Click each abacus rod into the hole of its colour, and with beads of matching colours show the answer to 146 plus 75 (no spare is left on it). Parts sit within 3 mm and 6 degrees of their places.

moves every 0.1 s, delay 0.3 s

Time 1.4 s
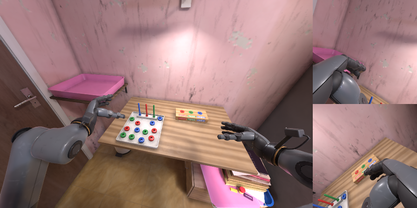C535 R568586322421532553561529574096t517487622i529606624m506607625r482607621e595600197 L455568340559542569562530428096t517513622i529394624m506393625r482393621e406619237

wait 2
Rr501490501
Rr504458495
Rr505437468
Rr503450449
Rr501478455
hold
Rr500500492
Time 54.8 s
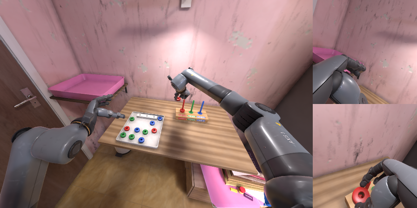C535 R546602417480592534591504542019t516521623i526569625m506545564r487542557e579558312 L455568340559542569562530428096t517513622i529394624m506393625r482393621e406619237

R505501502
hold
R500500499
hold
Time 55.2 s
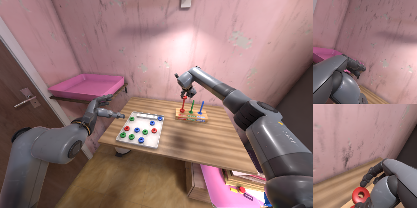C535 R554602419483592535593503536019t516521623i526569625m506545564r487542557e578558313 L455568340559542569562530428096t517513622i529394624m506393625r482393621e406619237

R501502500
R502506502
R502510503
R500511502
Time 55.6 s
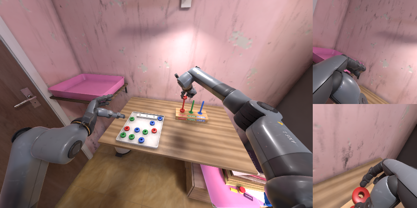C535 R554602419483592535593503536019t516521623i526569625m506545564r487542557e578558313 L455568340559542569562530428096t517513622i529394624m506393625r482393621e406619237

R499512500
R500515499
R500521499
R500530500
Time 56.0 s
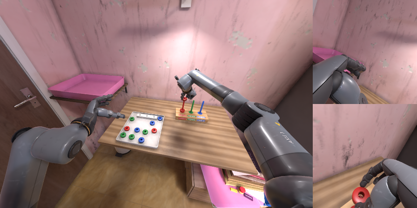C535 R554607420483592535593503536019t516521623i526569625m506545564r487542557e578560313 L455568340559542569562530428096t517513622i529394624m506393625r482393621e406619237

R500535500
R500536500
R500530500
R500522500
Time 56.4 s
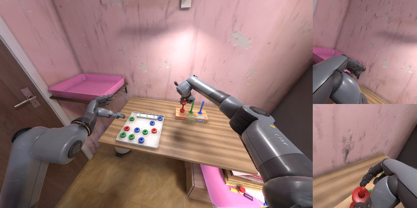C535 R555619420483592535593503536019t516521623i526569625m506545564r487542557e576564313 L455568340559542569562530428096t517513622i529394624m506393625r482393621e406619237

R500512500t505521495i498480494r500501499
hold
hold
hold
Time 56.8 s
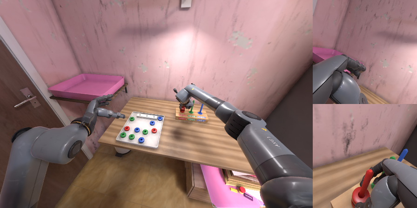C535 R555629420483592535593503536019t516521623i526569625m506545564r486542557e574568313 L455568340559542569562530428096t517513622i529394624m506393625r482393621e406619237

R500501500t502511498i499490497
Rt499498500i500504501
Rt498492501i501506501
Rt498491501i501507501
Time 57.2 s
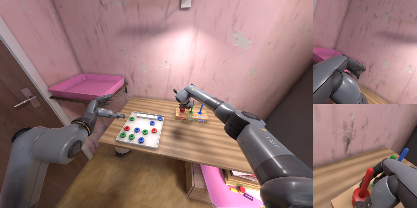C535 R555629420483592536593503536010t519527622i525564624m506545564r486543556e574568313 L455568341559542569562530428096t517513622i529394624m506393625r482393621e406619237

Rt498492501i501505501
R499502498t498494500i500504500
R498493493t499491500i501510500m500499504r500498504e509502496
R496484485500499500500t500494500i501508500m500500506r500497506
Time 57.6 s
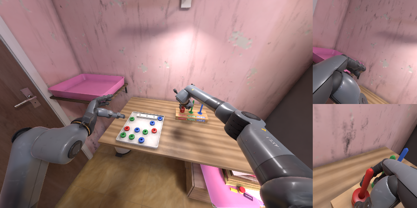C535 R555630420483592535593503536022t517519623i526571625m506545564r486543556e574569313 L455568340559542569562530428096t517513622i529394624m506393625r482393621e406619237

R490483474500495500500m500500506r500497507
R482487465500490500500m500500506r500499506
R474492460499485500500m500500505r500500504
R467496460499482500500t500501500r500501503
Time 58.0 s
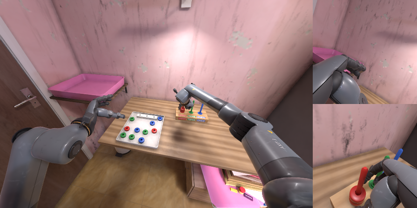C535 R552625413482592535592503539033t516512623i527580625m506544569r487540562e582568310 L455568340560542569562530428096t517513622i529394624m506393625r482393621e406619236

R461500463499481500500m500500502
R457503467499481500500
R454505471499482501500
R453507475499482500500
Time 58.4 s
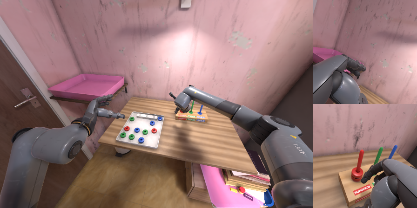C535 R538623397475592529580503561033t517512623i527580625m506544574r487540566e592567304 L455568340559542569562530428096t517513622i529394624m506393625r482393621e406619237

R452509478500481500500
R451510480500481500500
R451510480499482500500
R452511480499482501500
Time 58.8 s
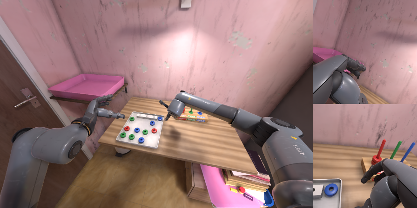C535 R517626385468592521560503580033t517513623i527580625m506544575r487540566e591569304 L455568340559542569562530428096t517513622i529394624m506393625r482393621e406619237

R454512480500482501500
R458512481500483500500
R468510485500487500500
R479507489500492501500
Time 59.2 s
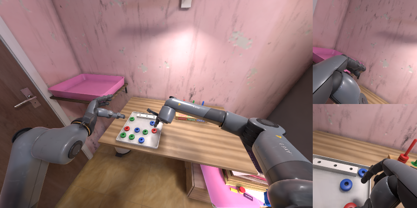C535 R496631376463592510535504593033t517513623i527580625m506544575r487540566e584572307 L455568340559542569562530428096t517513622i529394624m506393625r482393621e406619237

R491504494500496501500
R498501498
hold
hold
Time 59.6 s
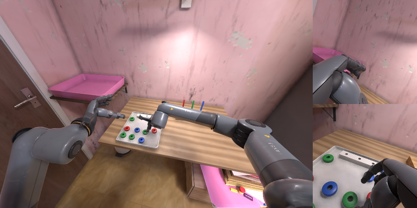C535 R486634371462592505522504598033t517513623i527580625m506544575r487540566e580575309 L455568340559542569562530428096t517513622i529394624m506393625r482393621e406619237

R494505502
R489511503
R488517503
R491521502e488514500
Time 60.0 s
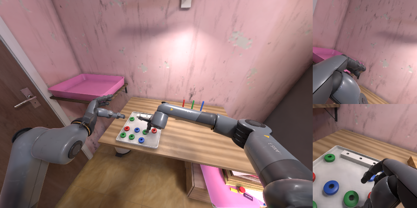C535 R485635371462592505522504598033t517513623i527580625m506544575r487540566e579575309 L455568340559542569562530428096t517513622i529394624m506393625r482393621e406619237

R495519501
R499513500
hold
R500502500
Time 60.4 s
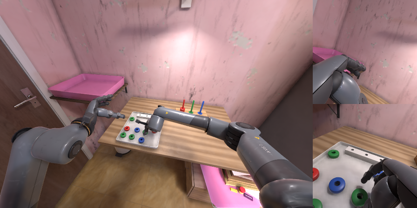C535 R481643372462592505522504598033t517513623i527580625m506544575r487540566e574580309 L455568340559542569562530428096t517513622i529394624m506393625r482393621e406619237

hold
hold
Rt500503500i500497500
Rt500508500i499492500
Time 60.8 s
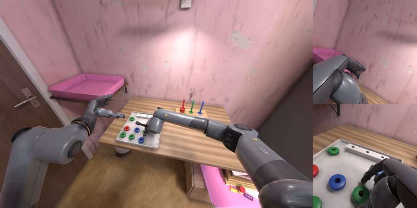C535 R481645372462592505522504598033t517513623i527580625m506544575r487540566e574580309 L455568340559542569562530428096t517513622i529394624m506393625r482393621e406619237

Rt500512500i499488500
Rt500504500i499495500
Rt501504500i500495499m500500499r500500499
Rt501511498i499488497m500500497r500500497
Rt502520495i498481494
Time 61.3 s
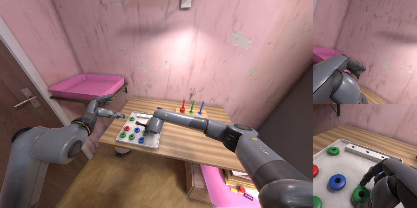C535 R481645372462592505522504598021t516520624i526572625m506544575r487540566e574580309 L455568340559542569562530428096t517513622i529394624m506393625r482393621e406619237

Rm500500497r500500497
R500498500t503521495i498480494m500500497r500500497
R501490500m500500497r500500497
R503481501m500500497r500500497
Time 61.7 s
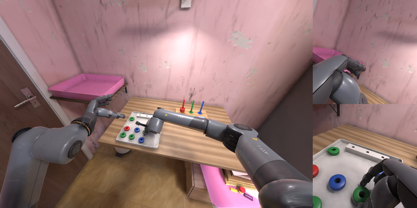C535 R481645372462592505522504598019t515522623i526570625m506544572r487541563e574580309 L455568340559542569562530428096t517513622i529394624m506393625r482393621e406619237

R514478506500504500500t505521495m500500497r500500497
R525479511500508500500
R536479517500511500500m500500497r500501498
R542479520500513500500
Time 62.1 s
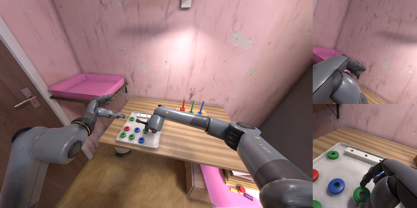C535 R484638373462592506524504597019t515522623i526570624m506544568r487541559e577577309 L455568340559542569562530428096t517513622i529394624m506393625r482393621e406619237

R545478522500514500500
R544478522500514500500m500501498r500501499
R544478521499514499500
R545478521499514499500
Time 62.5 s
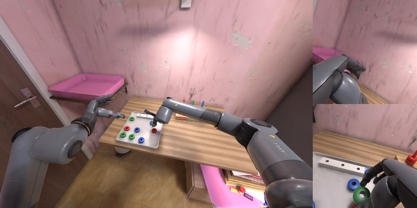C535 R501629382464592513542503591019t515521623i526570625m506544565r487542558e585571307 L455568340559542569562530428096t517513622i529394624m506393625r482393621e406619237

R545478522500515500500
R545478522500515500500
R544478521500514500500
R543478521500514500500
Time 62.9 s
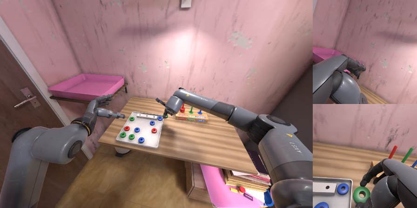C535 R521619391467592520561504579019t515521623i526570625m506545563r486542557e591566305 L455568340559542569562530428096t517513622i529394624m506393625r482393621e406619237

R545479522500514499500
R545480522500514499500
R545481522500515500500
R545483522501515500500
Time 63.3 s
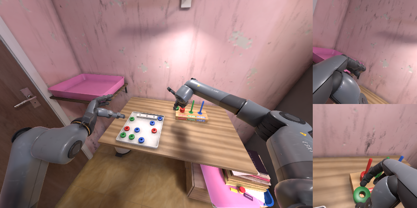C535 R541610401473592527576504564019t515522623i526570625m506545563r486542557e593561304 L455568340559542569562530428096t517513622i529394624m506393625r482393621e406619237

R545487522501514500500t506521495
R542493521500513500500
R533498517500510499500
R522502511500506499500
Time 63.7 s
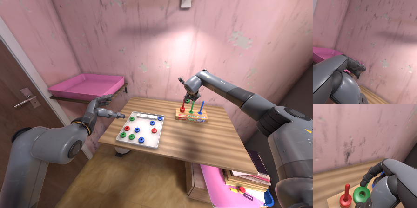C535 R561602411479592532589504546019t515521623i526570625m506545563r486542557e592557305 L455568340559542569562530428096t517513622i529394624m506393625r482393621e406619237

R510501505501503500500
R503499501
hold
hold
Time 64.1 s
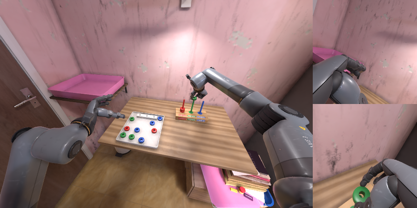C535 R572602416482592534593504537020t517521623i526570625m506545563r486542557e590557307 L455568340559542569562530428096t517513622i529394624m506393625r482393621e406619237

R501505501
R501510502
R501513502
R500513501e498509501
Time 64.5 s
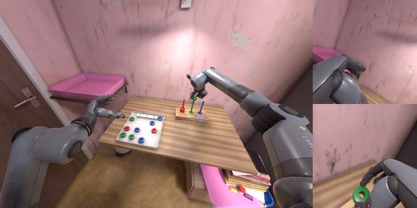C535 R572603416483592535593504536020t517521623i526570625m506545563r486542557e590557307 L455568340559542569562530428096t517513622i529394624m506393625r482393621e406619237

R499517499
R499522499
R500530500
R500539500
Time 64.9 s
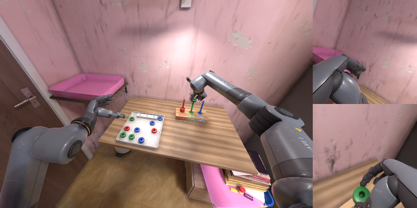C535 R572609417483592535593504536020t517521623i526570625m506545563r486542557e589560307 L455568340559542569562530428096t517513622i529394624m506393625r482393621e406619237

R500541500
R500537500
R499528500
R500519499
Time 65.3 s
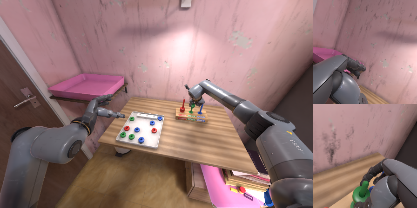C535 R572624417483592534593504536020t517521623i526570625m506545563r486542557e587566307 L455568340559542569562530428096t517513622i529394624m506393625r482393621e406619237

R500509499
hold
hold
hold
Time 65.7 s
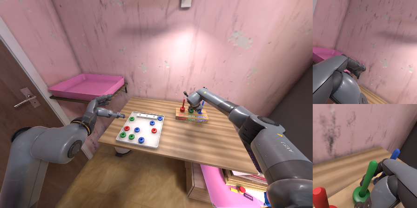C535 R572634417483592535593504536020t517521623i526570625m506545563r486542557e585570308 L455568340559542569562530428096t517513622i529394624m506393625r482393621e406619237

hold
hold
Rt502521495
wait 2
Rt502511498i499490498
Rt501500500i500499500
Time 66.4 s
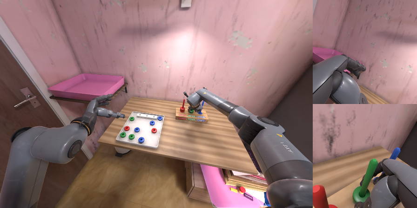C535 R572634417483592535593504536019t516522623i526570625m506545563r486542557e585570308 L455568340559542569562530428096t517513622i529394624m506393625r482393621e406619237

Rt501499500i500501500
Rt501498500i500501500
Rt501498500i500501500
R499499499t500497500i500502500
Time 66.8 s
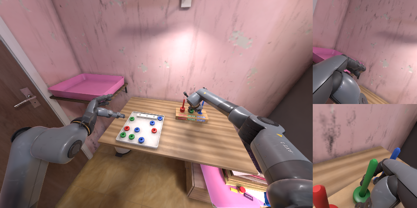C535 R572634417483592535593504536022t516520623i526572625m506545563r486542557e585570308 L455568340559542569562530428096t517513622i529394624m506393625r482393621e406619237

R498492494t500493500i501507500m500499504r500499504
R497484487i501508500m500500506r500499505
R496477478500496500500m500500506r500499505
R494475472500491500500i500501500m500500506r500499505
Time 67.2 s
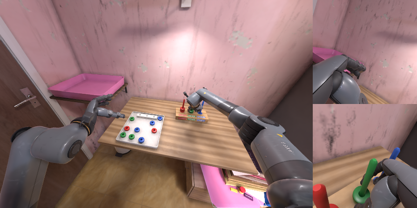C535 R572632416483592535593504536027t516517623i526576625m506545564r487542558e586569307 L455568340559542569562530428096t517513622i529394624m506393625r482393621e406619237

R482479469500487501500m500500505r500499505
R469486469499484501500m500499504
R459493473499482500500
R454497476499482500500
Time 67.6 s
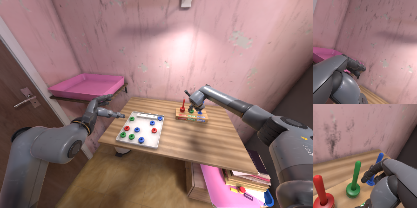C535 R567623405479592533588504547033t516512623i527581625m506544572r487540565e598564300 L455568340559542569562530428096t517513622i529394624m506393625r482393621e406619237

R453501478500482500500m500500501
R453502480500482500500e499505500
R453504482500483500500e495508503
R452504483500483500500
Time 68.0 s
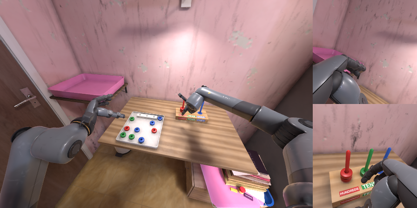C535 R548621394471592526573503569033t516512623i527580625m506543574r487540566e602563297 L455568340559542569562530428096t517513622i529394624m506393625r482393621e406619237

R452506483499482500500
R451506484499482500500
R452506485500482501500
R452506484500482501500
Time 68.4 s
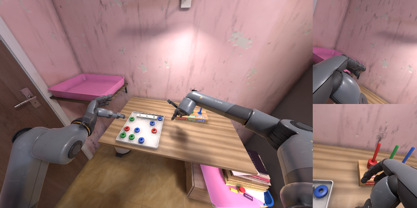C535 R527624386466592517552504585033t516512623i527580625m506544575r487540566e599566299 L455568340559542569562530428096t517513622i529394624m506393625r482393621e406619237

R452507484500483500500
R451507485500483500500
R451507484500482501500
R452507484500482501500
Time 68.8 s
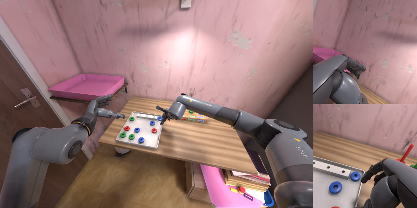C535 R505627378462592507527504596033t516512623i527580625m506544575r487540566e592570304 L455568340559542569562530428096t517513622i529394624m506393625r482393621e406619237

R453507484501483500500
R453508484501483500500
R454508484500483501500
R458509485500485500500
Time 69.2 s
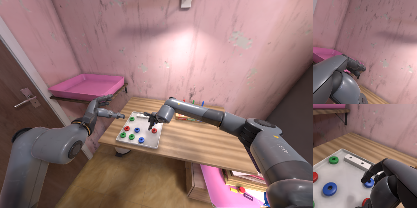C535 R484630371462592497501504600033t516512623i527580625m506544575r487540566e582573308 L455568340559542569562530428096t517513622i529394624m506393625r482393621e406619237

R469507488500489500500
R480505491500492501500
R491503496
R498501499
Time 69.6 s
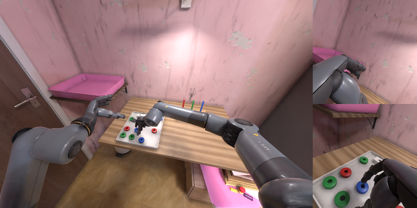C535 R466634365464592489479504598033t516512623i527580625m506544575r487540566e571576312 L455568340559542569562530428096t517513622i529394624m506393625r482393621e406619236

R500499500500500500500
hold
R499501500
R495505499
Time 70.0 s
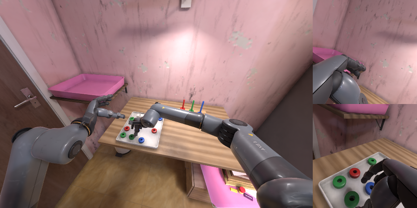C535 R463634364464592487475504597033t516512623i527580625m506544575r487540566e569577312 L455568340559542569562530428096t517513622i529394624m506393625r482393621e406619237

R490511497
R489517497
R491521498
R496518499
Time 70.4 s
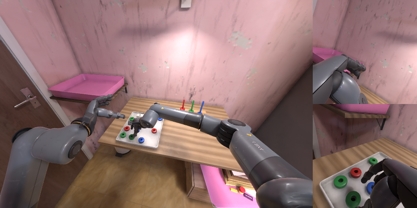C535 R461637363464592487475504597033t516512623i527580625m506544575r487540566e567578312 L455568340559542569562530428096t517513622i529394624m506393625r482393621e406619237

R499513499
R500506500
R500502500
hold
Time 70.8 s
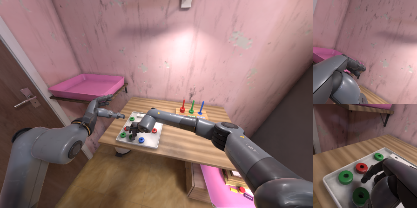C535 R459644362464592487475504597033t516512623i527580625m506544575r487540566e564581311 L455568340559542569562530428096t517513622i529394624m506393625r482393621e406619236

hold
Rt500506500i499494500
Rt501511500i499489500
Rt501511500i499488500
Rt501501500i500498499
Rt500506499i499493498m500500498r500500499
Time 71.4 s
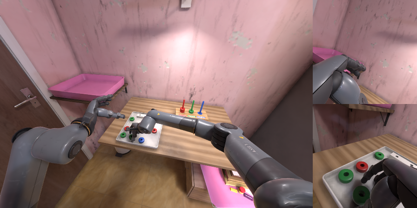C535 R459645362464592487475504597029t516515623i526577625m506544575r487540566e564581311 L455568340559542569562530428096t517513622i529394624m506393625r482393621e406619237

Rt501514497i499485496m500500497r500500497
Rt501520496i498481495m500500497
Rt502519496m500500497r500500497
R501495500t503521495i499481494m500500497r500500497
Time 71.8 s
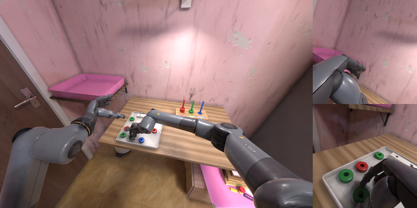C535 R459645362464592487475504597020t517520623i526570624m506544574r487540566e564581311 L455568340559542569562530428096t517513622i529394624m506393625r482393621e406619237

R501486500m500500497r500500497e503497501
R507480504500502500500t504520495i498481494m500500497r500500497e509495500
R519481509500506500500t502516496i499485495m500500497r500500497
R532482514500511500500m500500497
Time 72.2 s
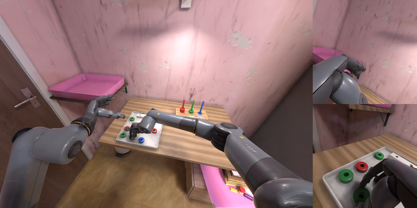C535 R459643362464592487475504597010t516527622i525564623m506544570r487540562e564581312 L455568340559542569562530428096t517513622i529394624m506393625r482393621e406619237

R541482518500514500500m500500497r500501498
R545482521500516500500t503514496i499487495m500500497
R546482522500518500500t502510497i499490497m500501498r500501499
R546482521500518500500t502508498i499493498r500501499
